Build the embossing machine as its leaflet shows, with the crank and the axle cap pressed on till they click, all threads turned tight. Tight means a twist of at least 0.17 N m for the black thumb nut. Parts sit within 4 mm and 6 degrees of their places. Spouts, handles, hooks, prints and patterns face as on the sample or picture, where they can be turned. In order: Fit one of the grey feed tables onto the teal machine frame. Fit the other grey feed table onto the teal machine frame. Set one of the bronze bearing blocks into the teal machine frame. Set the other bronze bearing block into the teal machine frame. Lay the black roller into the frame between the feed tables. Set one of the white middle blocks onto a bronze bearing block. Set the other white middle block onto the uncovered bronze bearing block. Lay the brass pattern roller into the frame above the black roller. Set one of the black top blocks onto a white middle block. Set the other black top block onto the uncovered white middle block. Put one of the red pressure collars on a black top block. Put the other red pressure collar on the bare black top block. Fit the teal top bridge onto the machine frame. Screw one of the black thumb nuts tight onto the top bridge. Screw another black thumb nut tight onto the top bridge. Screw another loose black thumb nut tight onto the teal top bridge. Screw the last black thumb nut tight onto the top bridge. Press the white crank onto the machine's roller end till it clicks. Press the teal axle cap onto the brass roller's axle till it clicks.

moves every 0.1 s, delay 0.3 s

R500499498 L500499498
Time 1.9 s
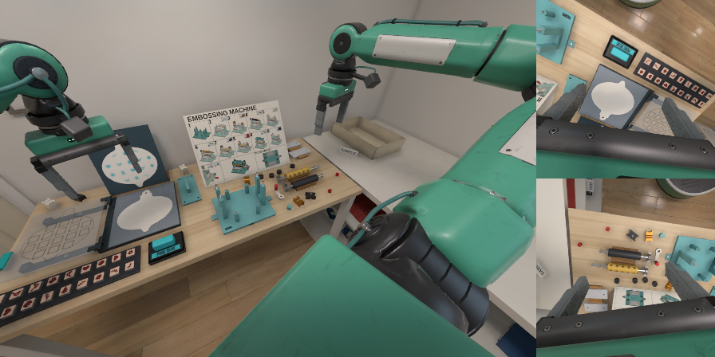C541 R548567391500600499427500431110e617515328 L413571328500600499428499431110e374526244

hold
R500500497
R499503496499499502500
R497506495499499503500e503512505
R496509494498499504500e505516506
R494511492497498504500e505519507
R491514490497497505500e505522508
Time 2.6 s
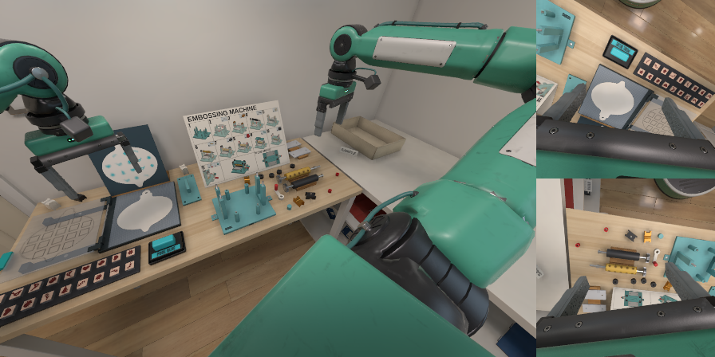C541 R548569390498600498428497431110e618517328 L413571328500600499428499431110e374526245

R487516488497496506500e505527510
R484516486496496507500e505530511
R480517484495495508500e503533513
R475517482495493508500e500535516
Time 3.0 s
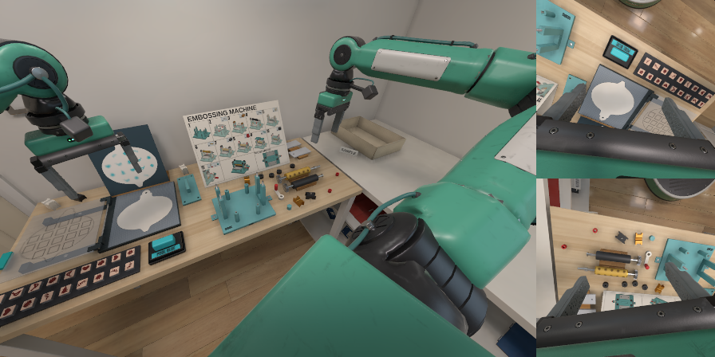C541 R543576386489599493432487428110e621526331 L413571328500600499428499431110e374527244

R470517480495491508500e497538519
R466514478496490508500e493538521
R462512475496489508500e490536522
R459509472497488508500e484534525
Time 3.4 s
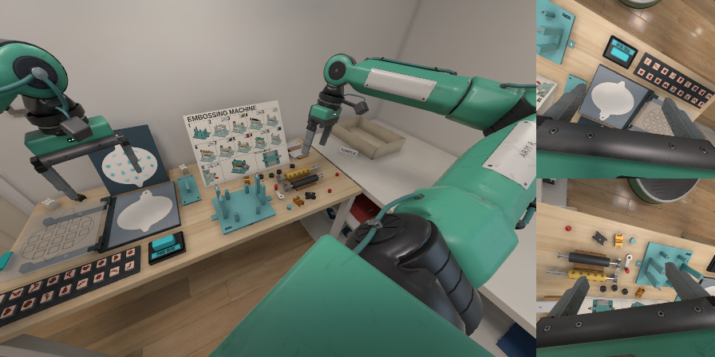C541 R532584379479596484442474422110e621540336 L413571328500600499428499431110e374526244

R456506470497486508500e479531528
R455502467498484507500
R455499464499483506500e470523530 Le501500501
R457496461500483506500e466518529
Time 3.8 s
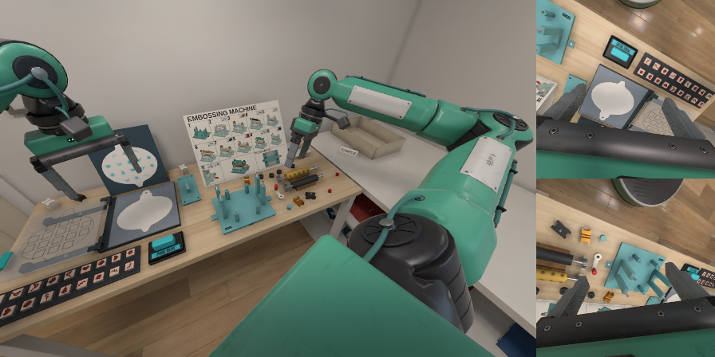C541 R514588368472593475461465415110e615554346 L413571328500600499428499431110e374527244

R457492458502481505500e462512531
R460492457503481504500e459505530
R466490458504482503500e460498526
R471490458505482501500e458493524 Le501500502
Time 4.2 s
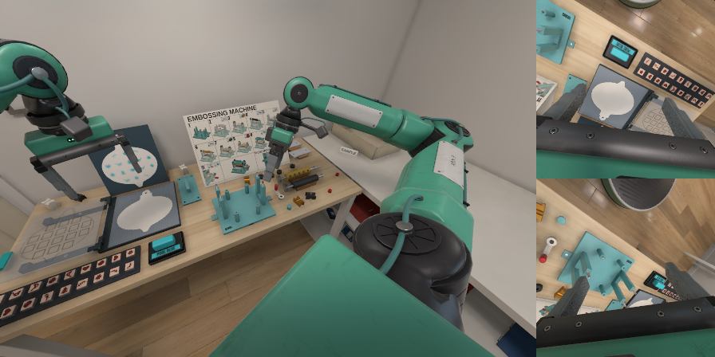C541 R496586352473591468487464408110e601562358 L413571328500600499428499431110e374526244

R476490458506481500500e456487522 Le501500501
R481492460507482500500e459484518
R485492463508484499500e461479515
R489494466509485498500e462475512
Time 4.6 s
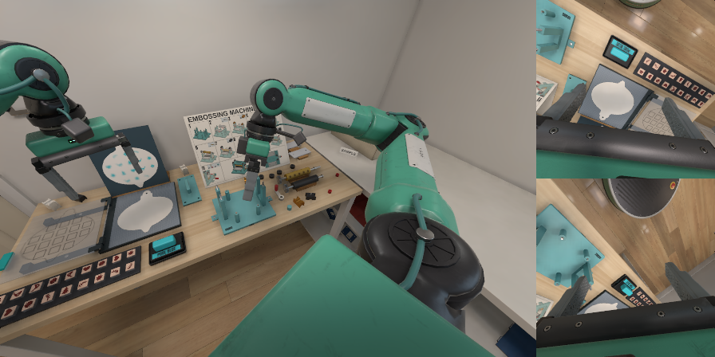C541 R484583334481593469514472405110e584559369 L413571328500600499428499431110e375526244

R493495469510486498500e464473508
R496496472510487497500e469471506
R499498476509488497500e472471502
R501499480509490497500e475473500
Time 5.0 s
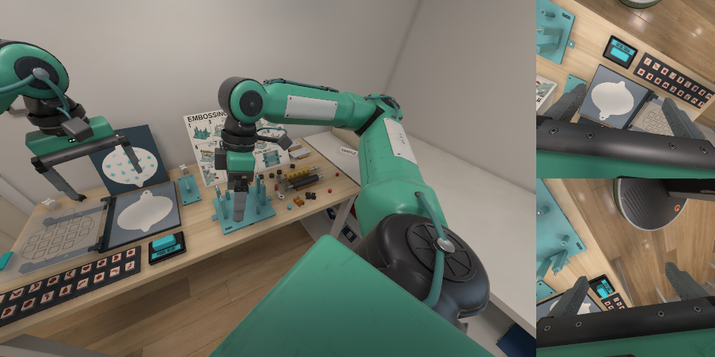C541 R480580322488597478531482407110e568548374 L414571328500600499428499431110e375526244

R502499484508492497500e478475498
R503499486508493497500e479477497
R503500489507494497500e483480497
R503500491506495497500e486483497
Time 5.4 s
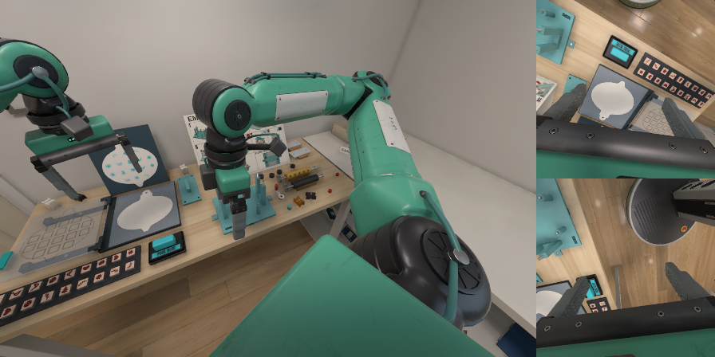C541 R480580313496599491546494411110e557536374 L414571328500600499428499431110e375526244

R503500494505496498500e490487497
R502499495503497499500e494490497
R501499497502498499500
R501499498
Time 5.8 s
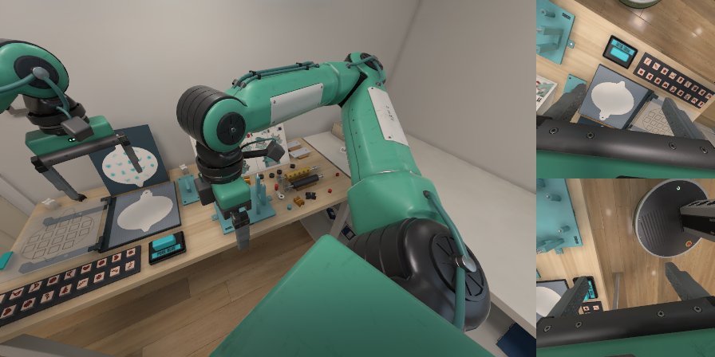C541 R481580311499600498551499414110e551528372 L414571328500600499428499431110e375526245

hold
hold
hold
hold
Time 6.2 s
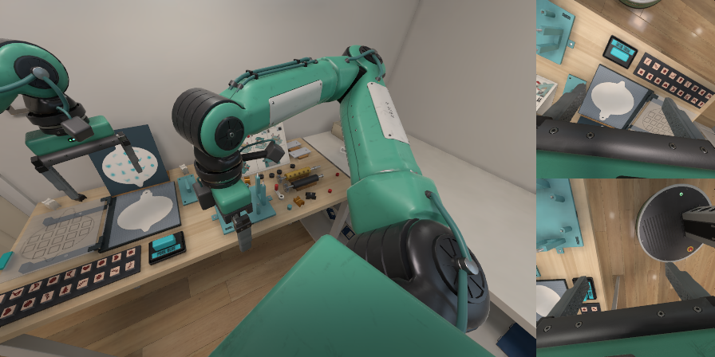C541 R482580310500600500553500415110e550526372 L414571328500600499428499431110e375526244

R500499498
R500499497
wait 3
R500494499
R501490500
R503489505
R506493513
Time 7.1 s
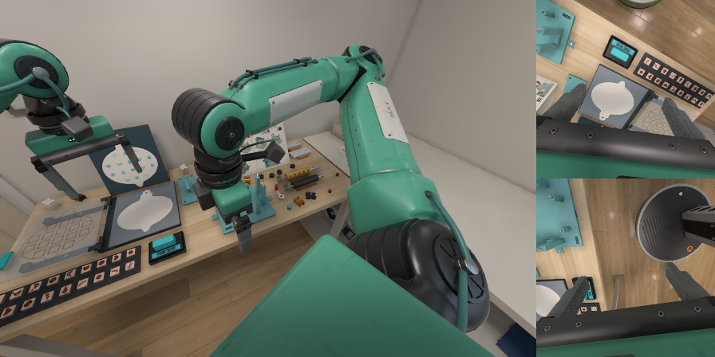C541 R482580310500600500553500415110e550526372 L414571328500600499428499431110e375526244

R511500525
R515507535
R518512542e544526497
R518514544e545525494
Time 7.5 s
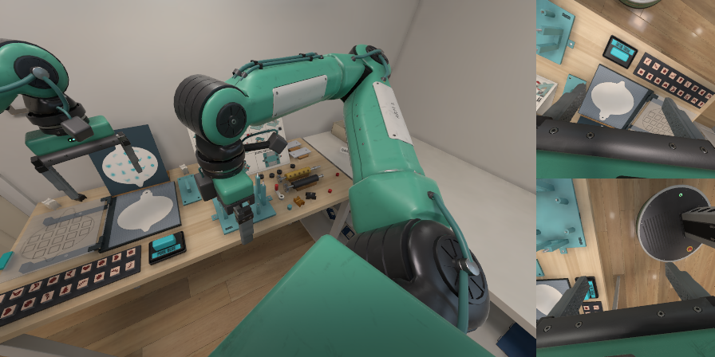C541 R483577314500600500553500415110e557529372 L414571328500600499428500431110e375526245

R519514546
R518514546
R518514546
R518515546501501500466
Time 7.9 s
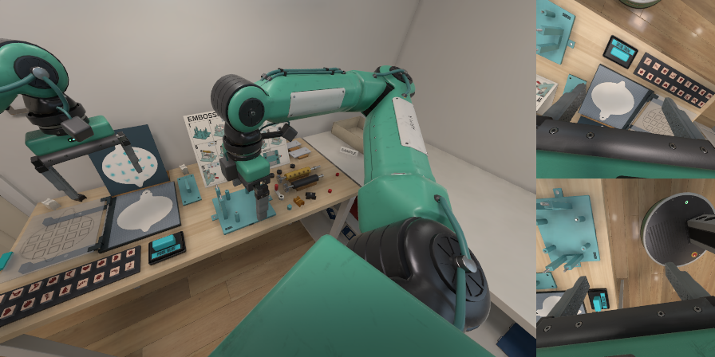C541 R491582332500600499553499415110e577540369 L414571328500600499428499431110e375526244

R518515546
R519514546
R518514546
R518514547
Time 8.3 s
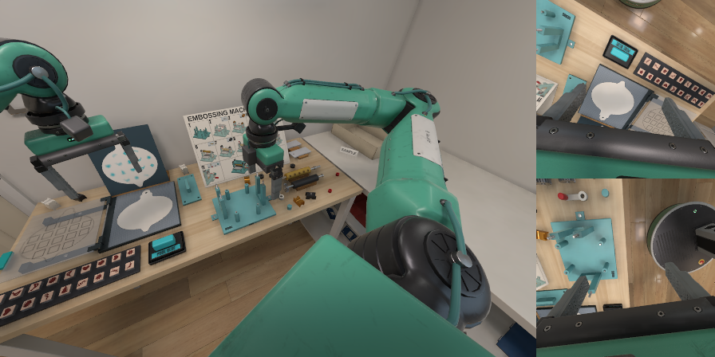C541 R499589353500600499552500415091e591549364 L413570328500600499428499431110e375526244

R518514547e512505492
R518514547e509503494
R518514547
R518515546
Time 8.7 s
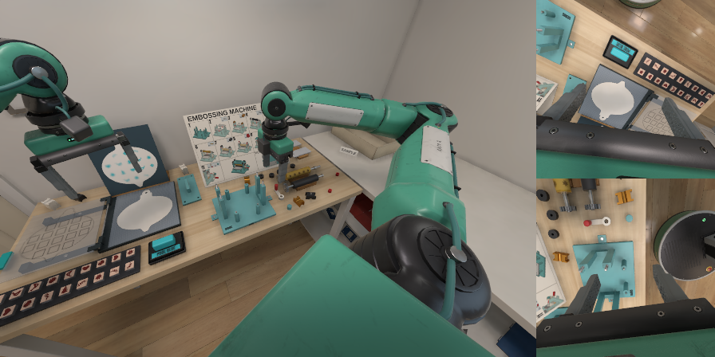C541 R508597375500600499552499415076e599553360 L413571328500600499428499431110e375526244

R517514546
R517514547
R517514547
R518514547501500499500
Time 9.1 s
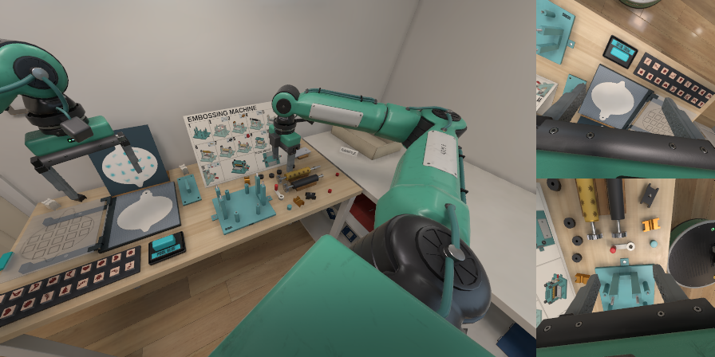C541 R516604395500600499552500415076e601555358 L413571328500600499428499431110e375526244

R518514546
R517514548e485497509
R517514547
R517514548
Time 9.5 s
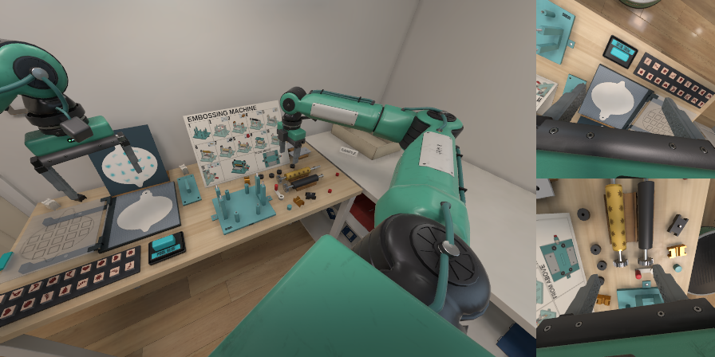C541 R523610413501600499552499415076e599556360 L413571328500600499428499431110e375526244

R517515546
R517514547
R517514547
R516514546
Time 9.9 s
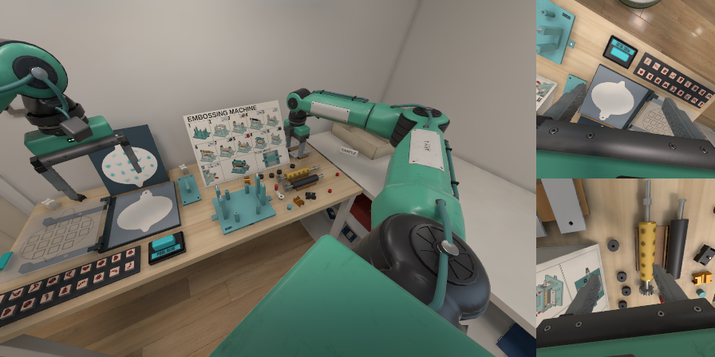C541 R531617433501600500552499415076e592556364 L413571328500600499428499431110e375526244

R514515543e458505517
R512516537501501500500e455506517
R508516526e461510514
R504516515501500500500
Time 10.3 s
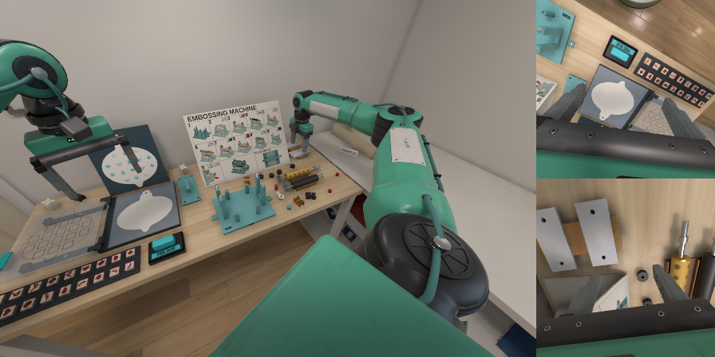C541 R540624455501600500552499415076e578558370 L413571328500600499428499431110e374526244

R501511506
R500506501
hold
hold
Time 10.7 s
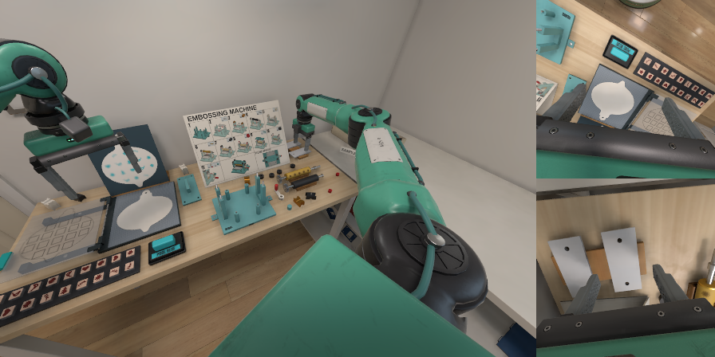C541 R543631463501600500552500414076e568561374 L413571328500600499428499431110e375526244

hold
R499499498
hold
hold
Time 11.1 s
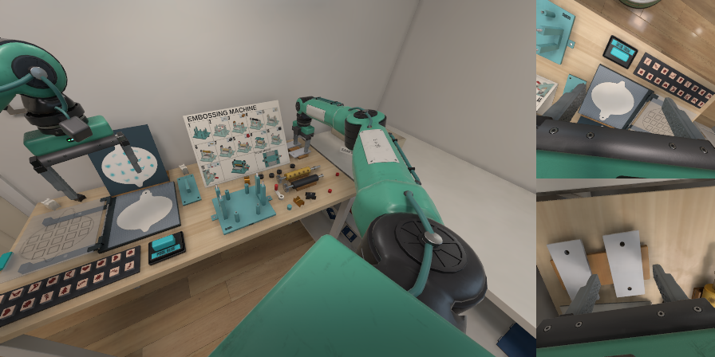C541 R543632463501600500552500414076e568561374 L413571328500600499428499431110e375526244

hold
hold
R500497498
hold
R500497498
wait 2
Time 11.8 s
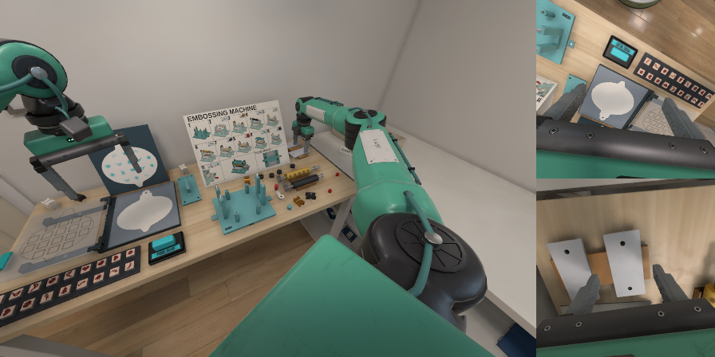C541 R543632463501600500552500414076e568561374 L413571328500600499428499431110e375526244

hold
R500503497500501500488
R500509497500502500500
R500513497500502500500
R500513497500502500500
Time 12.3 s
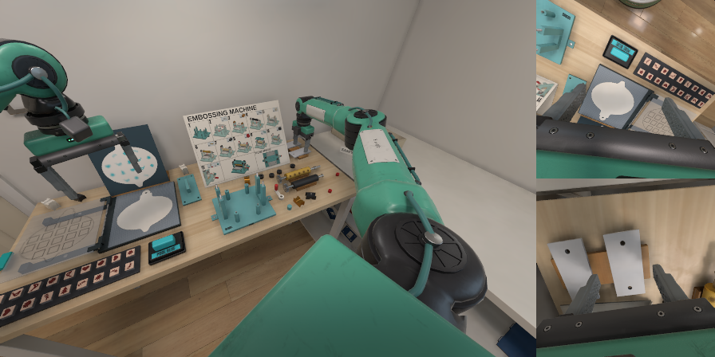C541 R543632463501600500551500414068e568562374 L413571328500600499428499431110e375526244

R500510498
R500506498
hold
hold
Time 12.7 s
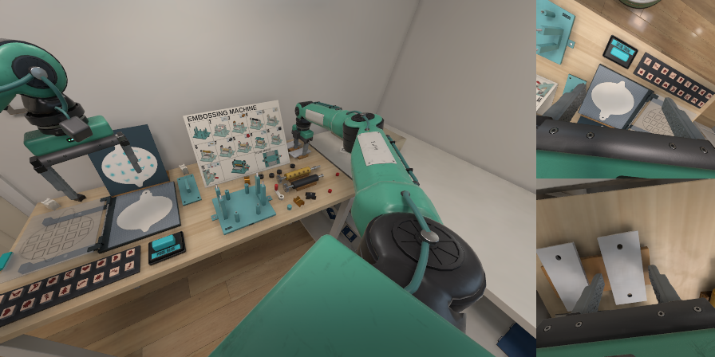C541 R543638463501600500549500413064e567564374 L413571328500600499428499431110e375526244

hold
R500498498500500500460
R500498498500500500460
R500498498500500500460
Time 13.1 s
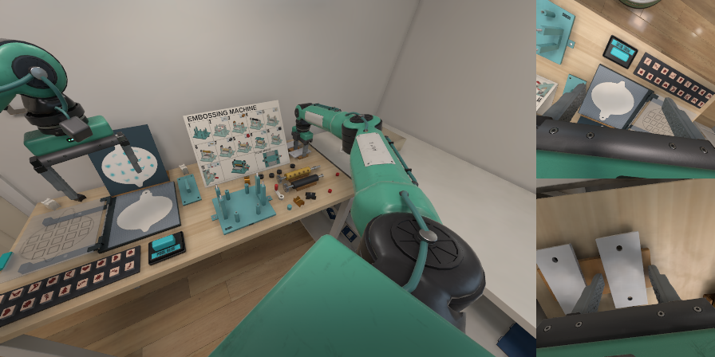C541 R543639463501600500549500413064e567565374 L413571328500600499428499431110e375526244

R500498498500500500490
R500498498500500500490
R500498498501500500490
hold
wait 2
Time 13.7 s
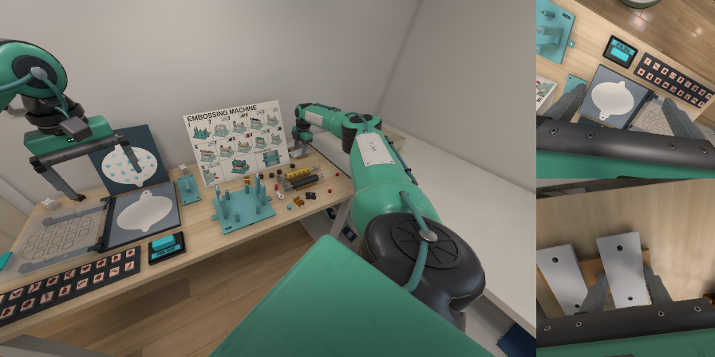C541 R543639463501600500549499413051e567565374 L413571328500600499428499431110e375526244

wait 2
R500493498
R500485498
R500472498
R500461498
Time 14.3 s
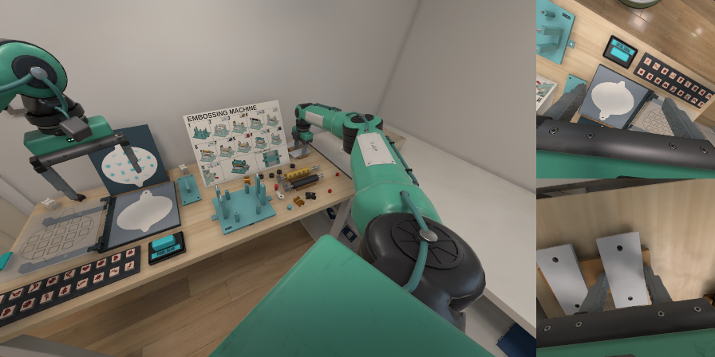C541 R543638463501600501549500413051e568564374 L413571328500600499428499431110e375526244

R501455498
R500455497e498482501
R498462494e501482499
R494468489e505487499
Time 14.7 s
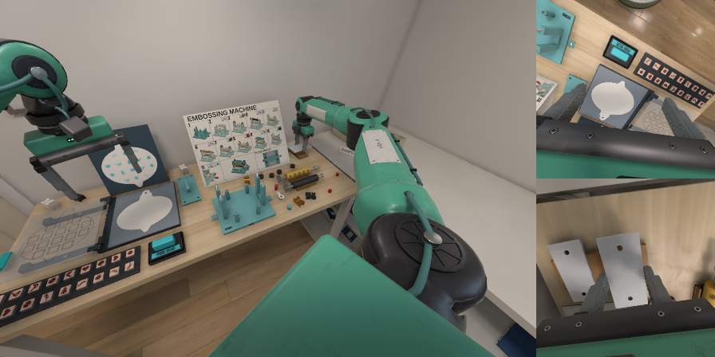C541 R543627463501600501549500413051e570559373 L413571328500600499428499431110e375526244

R488475477
R482479466500501500500
R478485457
R474490453
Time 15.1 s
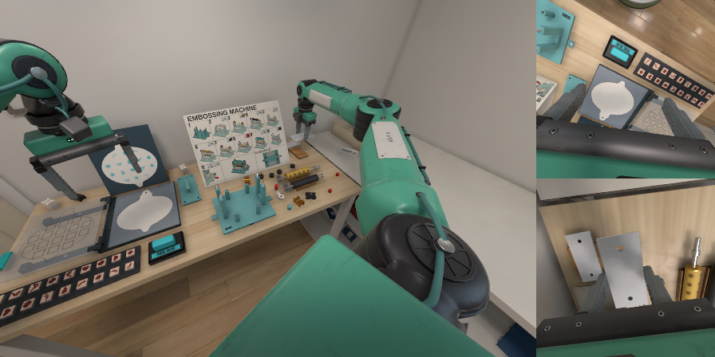C541 R540611458501600501549500413051e576553371 L413571328500600499428499431110e375526244

R473493452499501501500
R472494451e515498492
R473495452499501500500
R473495452500501500500
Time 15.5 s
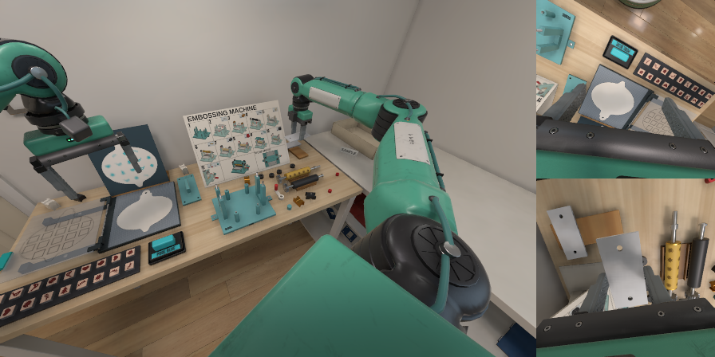C541 R530607440501600501548500412051e587553366 L413571328500600499428499431110e374526244

R473494452
R473494451499501500500
R472495451
R472495451499501501500
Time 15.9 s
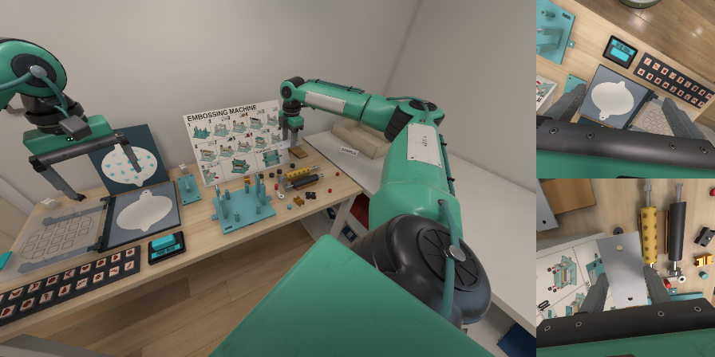C541 R520605423501600501547501412051e593552364 L413570328500600499428499431110e375526244

R473495452e494495503
R473495452499501500500
R472494451499502500500
R472495451
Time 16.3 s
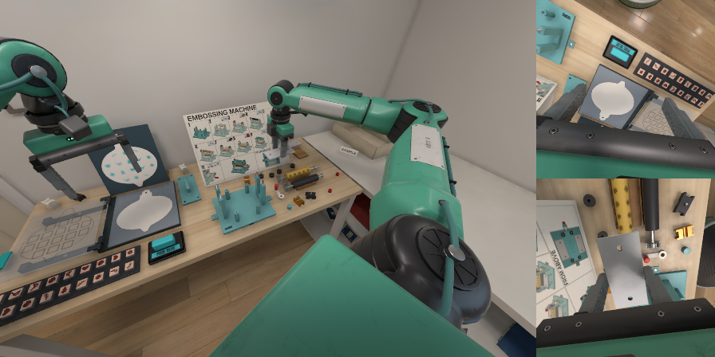C541 R507603401500600501545500411051e592552364 L413570328500600499428499431110e375526244

R473495452
R473495452500501500500e480490509
R474496453
R475497456
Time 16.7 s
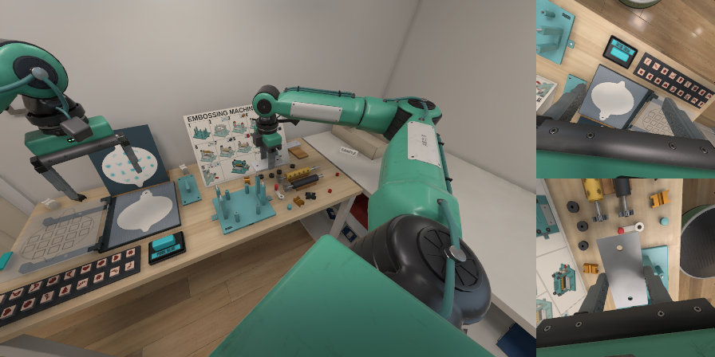C541 R496601382501600500544500410051e587550367 L413571328500600499428499431110e375526244

R479503462
R483509470499501501500
R490515481
R495521491
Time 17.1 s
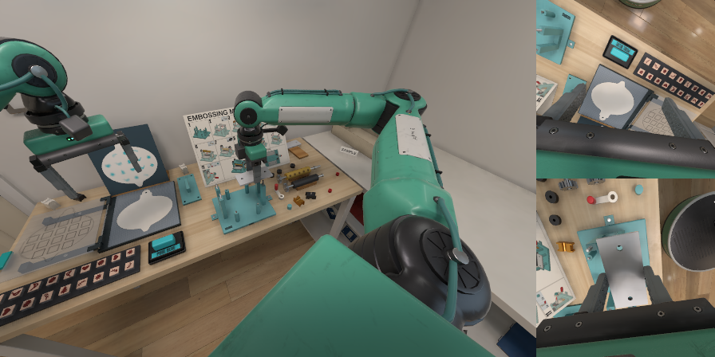C541 R485600364501600501543500410051e577546370 L413570328500600499428499431110e375526244

R498529496
R499535498
R500532499e496508502
R500524499
